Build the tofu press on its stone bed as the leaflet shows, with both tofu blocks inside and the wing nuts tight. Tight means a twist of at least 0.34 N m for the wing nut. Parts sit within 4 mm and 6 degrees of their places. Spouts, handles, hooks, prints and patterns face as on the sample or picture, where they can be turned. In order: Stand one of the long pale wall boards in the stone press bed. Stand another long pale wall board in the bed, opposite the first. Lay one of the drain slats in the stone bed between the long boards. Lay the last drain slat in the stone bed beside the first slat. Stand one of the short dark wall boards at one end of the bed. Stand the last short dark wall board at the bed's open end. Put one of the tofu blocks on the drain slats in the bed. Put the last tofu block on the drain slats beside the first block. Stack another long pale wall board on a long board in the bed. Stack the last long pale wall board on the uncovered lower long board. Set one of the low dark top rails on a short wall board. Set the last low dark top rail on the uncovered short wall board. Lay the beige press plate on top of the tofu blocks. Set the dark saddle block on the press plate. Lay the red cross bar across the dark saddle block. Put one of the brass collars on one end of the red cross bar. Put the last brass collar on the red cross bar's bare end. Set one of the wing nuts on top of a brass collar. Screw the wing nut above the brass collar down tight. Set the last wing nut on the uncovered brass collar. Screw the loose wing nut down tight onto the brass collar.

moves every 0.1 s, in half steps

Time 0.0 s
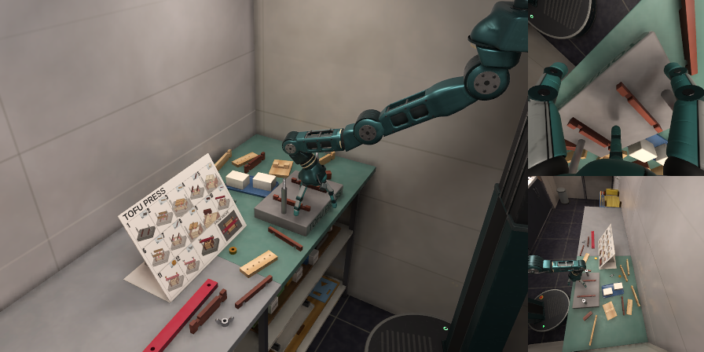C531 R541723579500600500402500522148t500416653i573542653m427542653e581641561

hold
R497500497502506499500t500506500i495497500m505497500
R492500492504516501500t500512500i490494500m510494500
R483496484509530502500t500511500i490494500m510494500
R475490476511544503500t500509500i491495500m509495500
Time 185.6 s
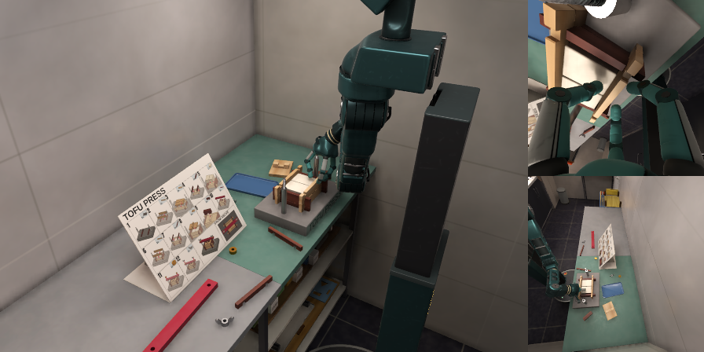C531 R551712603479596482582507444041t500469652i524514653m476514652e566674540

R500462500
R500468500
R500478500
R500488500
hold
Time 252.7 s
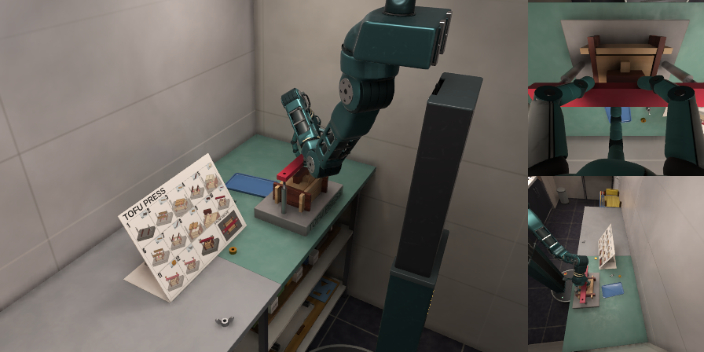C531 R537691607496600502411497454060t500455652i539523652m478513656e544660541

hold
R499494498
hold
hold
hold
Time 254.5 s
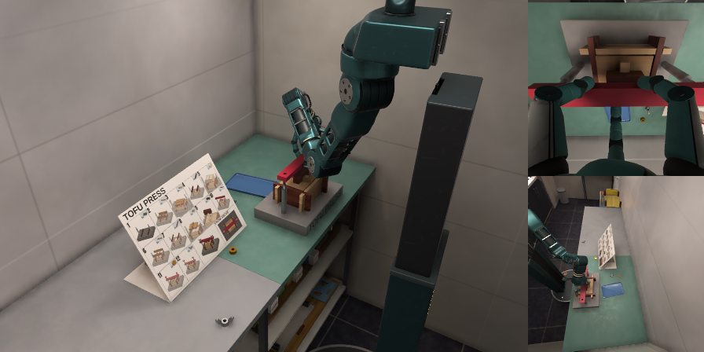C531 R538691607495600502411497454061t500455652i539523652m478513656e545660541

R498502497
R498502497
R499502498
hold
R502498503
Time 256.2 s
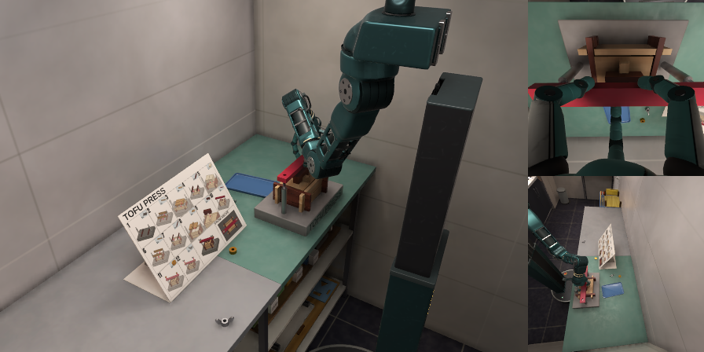C531 R538692607495600502411496454061t500455653i540523652m478513656e545660541

R501510502
R501522502
R501530502
R501528502
R503526501
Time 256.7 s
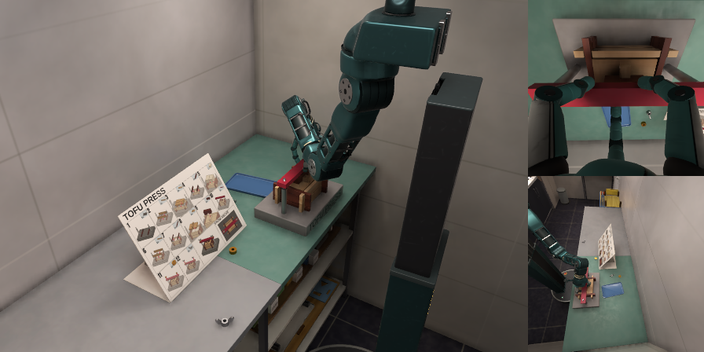C531 R537698607495600502411496454061t500455653i539523652m478513656e545661539

R503524501
hold
R501504502
hold
hold
Rt500490500i508504500m494503500
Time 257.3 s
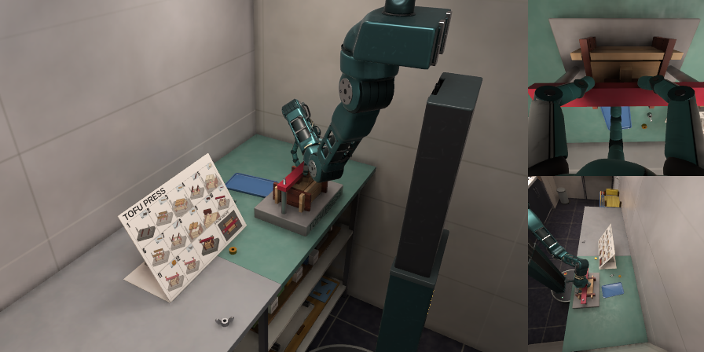C531 R538701607495600502411496454061t500455653i540523652m478513656e546662538

Rt500481499i514508499m487508500
Rt500475498i519511499
Rt500492499i507504500m489506499
R500500500t500506500i497498500m497502497
Rt500512501i492495500m501500497
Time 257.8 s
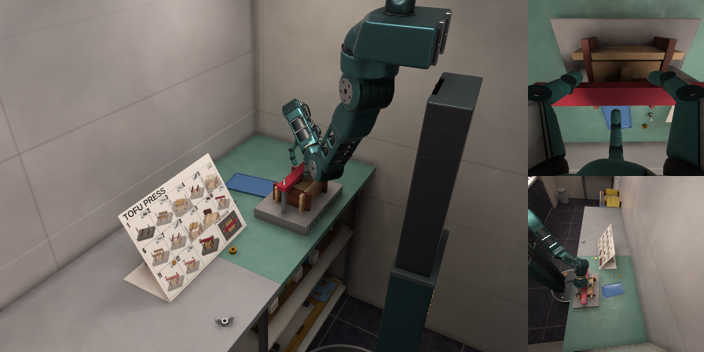C531 R538701607495600502411496454090t500440652i551530652m465520654e546662538

hold
Rt500504501
hold
Rt500501500
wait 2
R500486500
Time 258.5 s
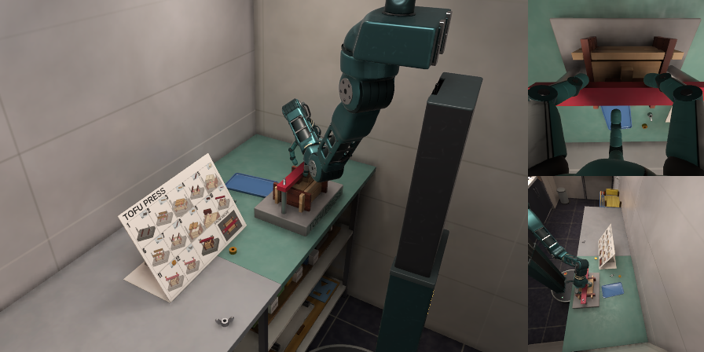C531 R538701607495600502411496454081t500446652i547527652m467519653e546662538

R500470500
R498464501m500500499
R500470500
R500482500
R500494500
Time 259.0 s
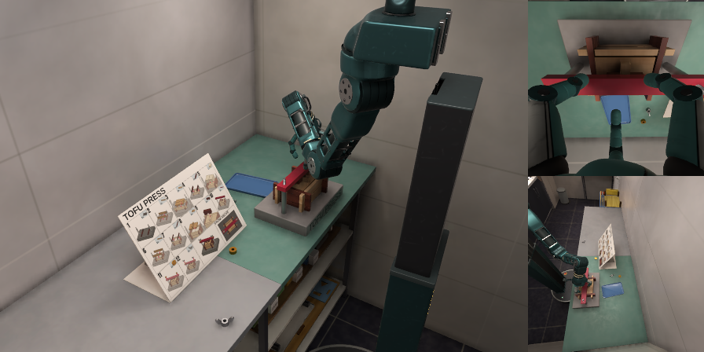C531 R538694607495600502411496454081t500446652i547527652m467519652e545661540

hold
hold
R482496494502492499500t500506500i495497500m504497500
R461494489502486499500t500511500i490494500m509495500
R434494477499478498500t500512500i489494500m510494500
R414496466499472498500t500512500i490494500m504498500
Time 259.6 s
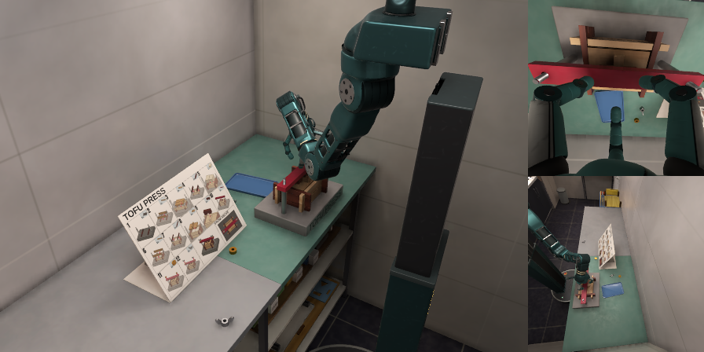C531 R530693605496600502416497446063t500456653i539523652m474515652e542661539

R405502455499470498500t500512500i490494500m503498500
R404506446500470500500t500512500i490494500
R411512437500470500500t500507500i490494500
R415518432499470498500t500505500i496498500
R421522428497474499500t500504500i496498500
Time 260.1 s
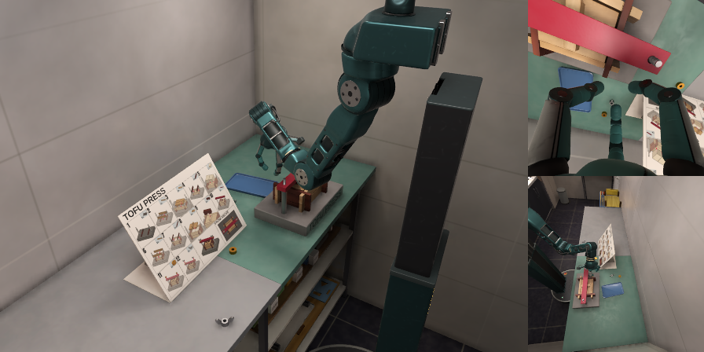C531 R506695590497600501434499425040t500471653i526515652m477513652e534663529

R428528424498474501500t500503499i497498499m504498499
R432534419498474501500t500508497i490494496m511494496
R438538416499474498500t500501500i499500500m501500500
R442540416499474498500t500498501m496502501
R448544414500472500500i503502502
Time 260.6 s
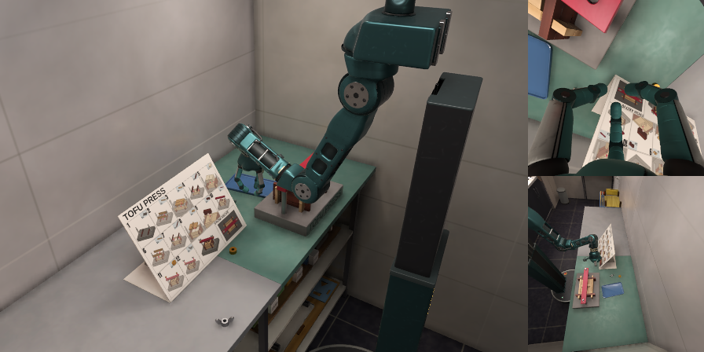C531 R488704568499600499454499411032t500475652i522512651m480511651e532666518

R453546414500470500500m497502501
R454548413500468500500
R457550414500466500500
R462554413500466500500
R467560422502468499500
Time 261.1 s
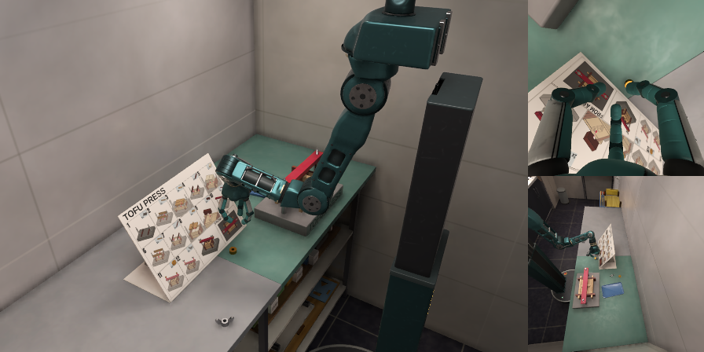C531 R476717545500600500482500402036t500474652i523513652m477513652e535669507

R473562437500472500500
R485554460500482500500
R495540484
R499522498
hold
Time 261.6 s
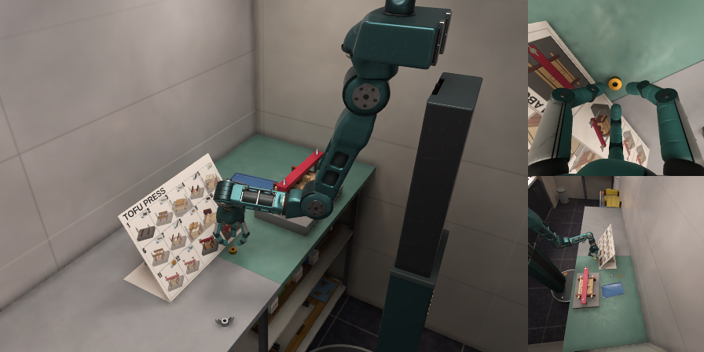C531 R472730536501600501496501400036t500474652i523513652m477513652e536669504

hold
hold
R498514501498500501500
R498530501
R498540501
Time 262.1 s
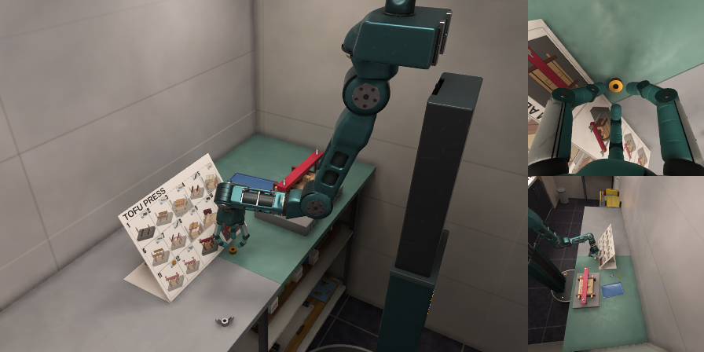C531 R472733536500600500496500400036t500474652i523513652m477513652e535669505

R498540501
R500534500
R500524500
R500512500
hold
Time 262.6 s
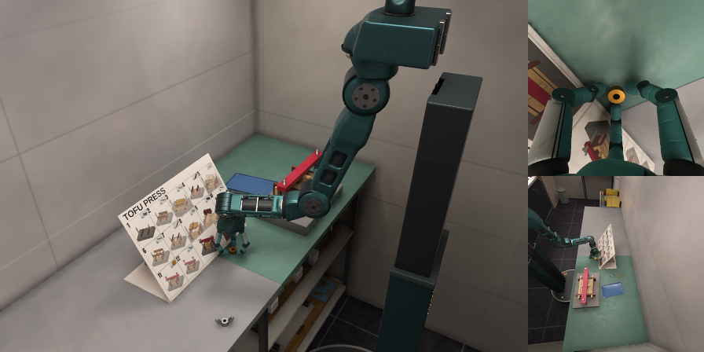C531 R472740536500600500496500400036t500474652i523513652m477513652e534668505

hold
Rt500505500i496498500m504498500
R500502500
Rt500505500m504498500
Rt500505500i496498500m504498500
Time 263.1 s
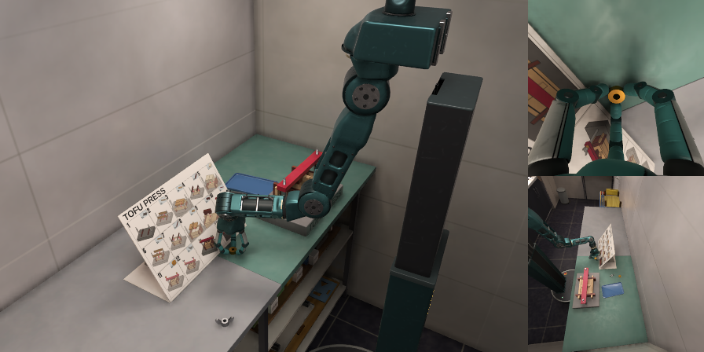C531 R472740536500600500496500400027t500479652i519511652m481511652e534668505

Rm504498500
R500504500t500504500i496498500m504498500
Rt500501500i499500500m501500500
Rt500506497i492495496m508496496
R500502500t500512494i485491492m515491492
Rt500516492i480489488m520489488
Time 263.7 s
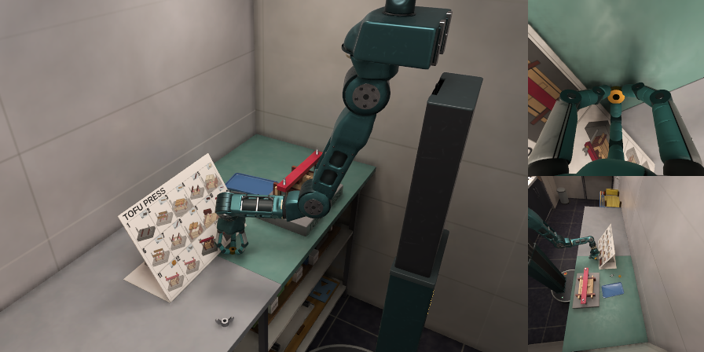C531 R472740536500600500495500400020t500482652i516509652m484509652e534668505

Ri481489489
R501502497
Ri482490490m518490490
R500502500
hold
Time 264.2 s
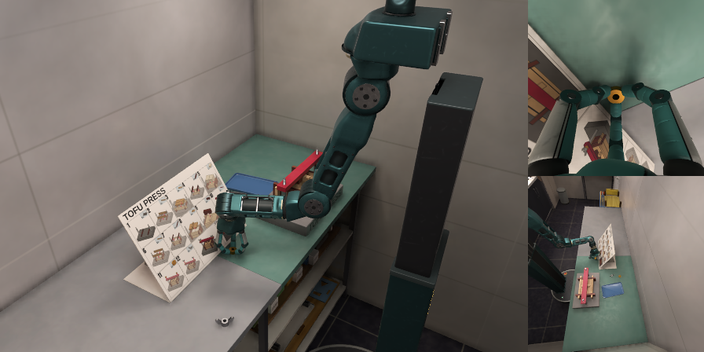C531 R472740536500600500496500400019t500483652i516509651m485509651e534668505

hold
R500486500
R501468502
R502452503
R510442508498502501500
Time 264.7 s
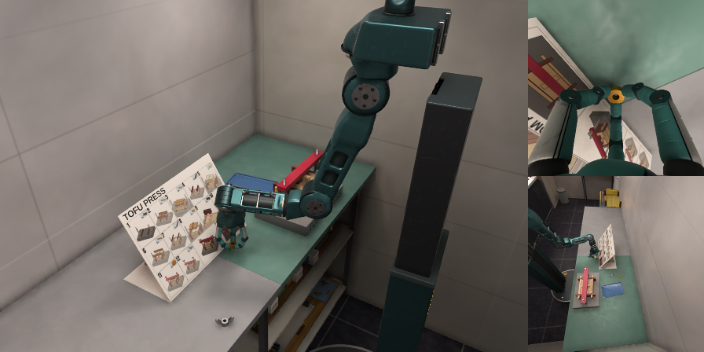C531 R472733536500600500495500400019t500482652i516509651m485509651e535669505

R523434523498504501500
R538428540500506500500
R552430551499508498500
R558432554499508498500
R561436554500506500500
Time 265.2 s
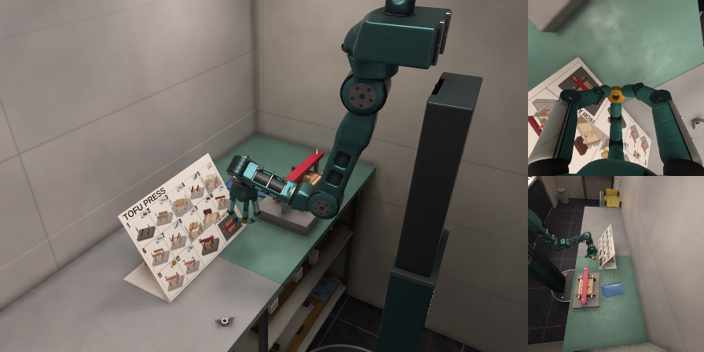C531 R484715548499600499489499401019t500482652i516509651m485509651e542670506

R563438553502506499500
R563436553502506499500
R562436552501506497500
R560436553501506497500
R561436554502506499500
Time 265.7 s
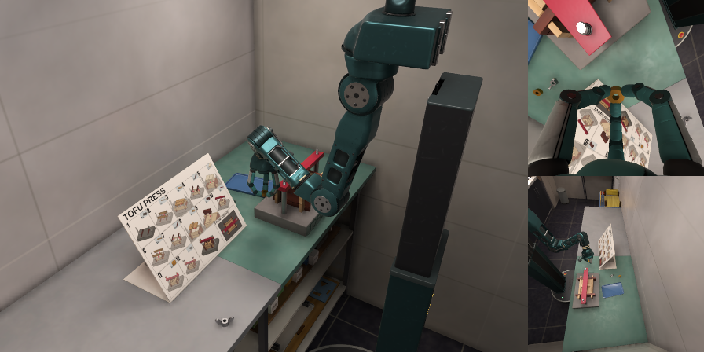C531 R501697562500600500484499401019t500482652i516509651m485509651e545671509

R562438556500506500500
R561440554500508500500
R559444551500508500500
R555452544501506497500i483489490m517489490
R535478528501504497500i483489490m517489490
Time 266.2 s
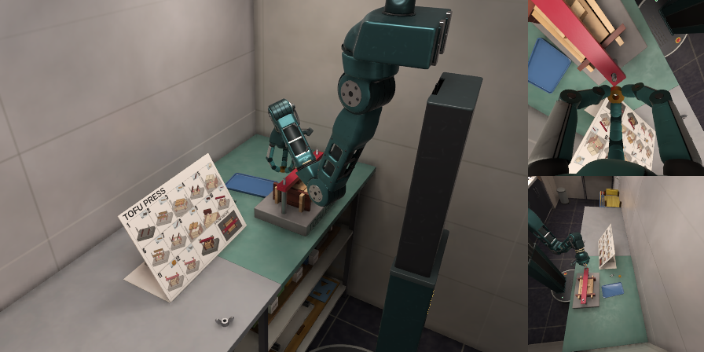C531 R517683575500600499478499402019t500482652i516509651m485509651e544669518

R516504511i483489490m517489490
R504510502i483489490m517489490
Ri483488490m517489490
Ri483488490m517489490
Ri483488490m517489490
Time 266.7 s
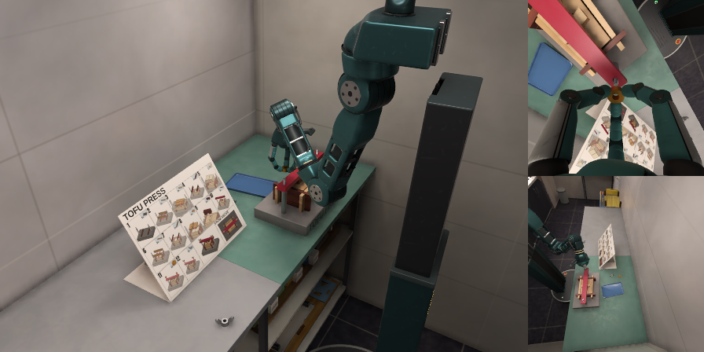C531 R518684576500600500478500403019t500482652i516509651m485509651e544669519

R500502500i483488490m517489490
R498514501i483488490m517489490
R496526500i483488490m517489490
R495532499501500502500i483488490m517489490
R496530498i483488490m517489490
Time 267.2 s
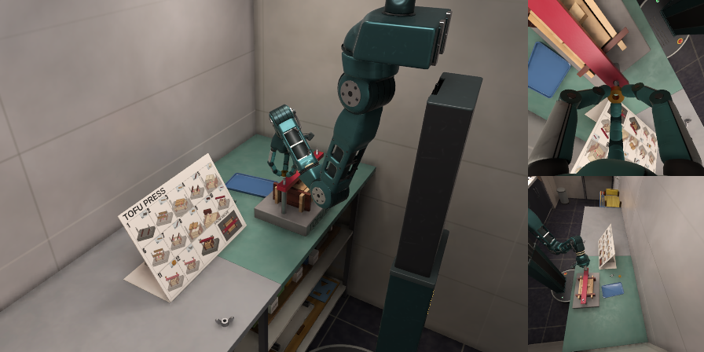C531 R517690576500600500478500403019t500482652i516509651m485509651e546670516

R499524498i483488490m517489490
R500516500i483488490m517488490
R500514500i483488490m517488490
R500512500i483488490m516488490
R500508500i483488490m516488490
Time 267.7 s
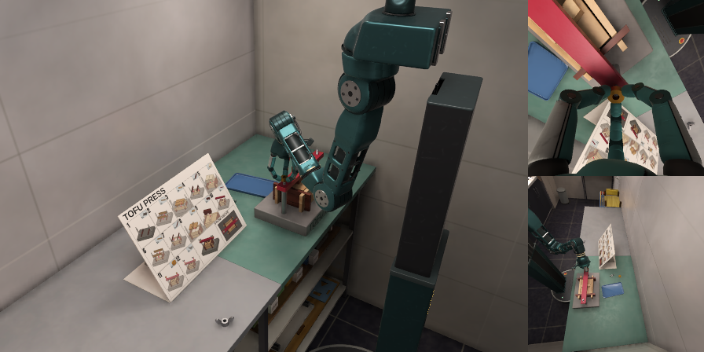C531 R517694576499600500478500403019t500482652i516509651m485509651e548670514

Ri484488490m516488490
Ri484488490m516488490
Ri484488490m516488490
Ri484488490m516488490
R500506500i484488490m516488490
R500514500i484488490m516488490
R500518500i484488490m516488490
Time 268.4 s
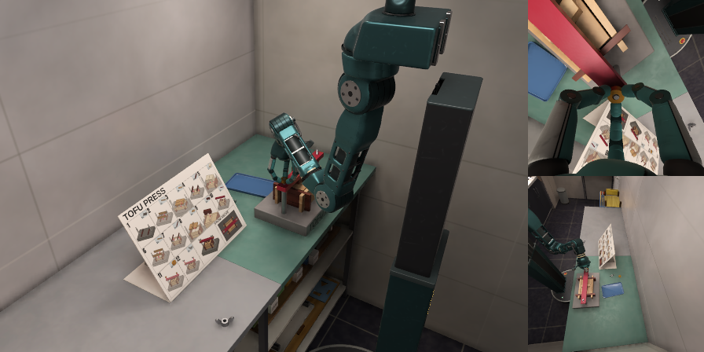C531 R517696576499600500478500403019t500482652i516509651m485509651e548671513

R500516500i484488490m516488490
R500510500i484488490m516488490
Ri484487490m516488490
Ri484487490m516488490
Ri484487490m516488490
Rt500497499i501500499m499500499
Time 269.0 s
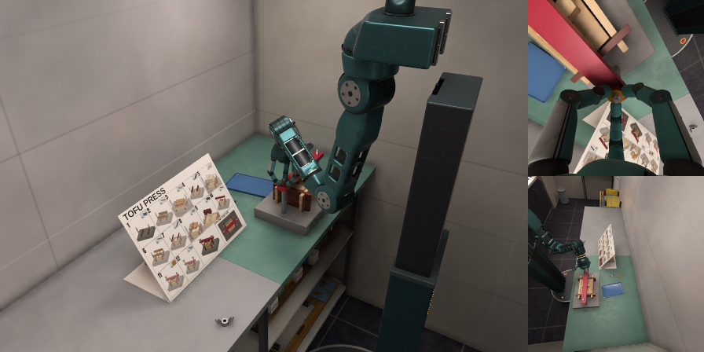C531 R517698576499600500478500403019t500482652i516509651m485509651e549671512

Rt500495498i504502499m496502499
Rt500495498i504502499m496502499
Rt500493499i504502499m496503499
Rt500495502i506504501m494504501
hold
